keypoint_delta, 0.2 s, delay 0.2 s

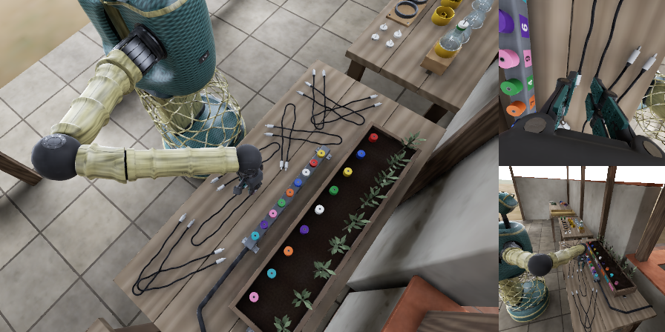R -49 1026 384, 0 100 3, -67 -2 74, 26. Camera 1100, -5 91 41, 100 5 0

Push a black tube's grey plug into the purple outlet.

R493522483504499495500502492
